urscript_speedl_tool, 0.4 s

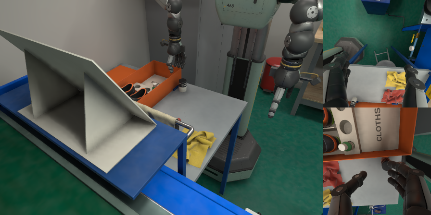R 45 550 1058, 0 100 0, 59 0 80, 49, tips 0 -34 145, 23 33 147, 0 33 147, -23 33 147. L 398 496 642, -1 100 1, -59 0 -81, 126, tips 0 76 145, 23 -74 147, 0 -74 147, -23 -74 147. Base. Camera 711, -3 61 79, 100 5 0

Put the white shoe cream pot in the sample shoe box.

speedl(in_tool([-0.051, 0.080, 0.066, 0.00, 0.01, 0.00]), a=5) # right
rq_move(128) # right
set_thumb([0.000, -0.014, 0.000]) # right
set_index([0.000, 0.017, 0.000]) # right
set_middle([0.000, 0.014, 0.000]) # right
set_ring([0.000, 0.015, 0.000]) # right
speedl(in_tool([0.001, 0.000, 0.000, 0.00, 0.00, 0.00]), a=5) # left
rq_move(0) # left
set_thumb([0.000, 0.000, 0.000]) # left
set_index([0.000, 0.000, 0.000]) # left
set_middle([0.000, 0.000, 0.000]) # left
set_ring([0.000, 0.000, 0.000]) # left
set_base([0.000, 0.000, 0.000])
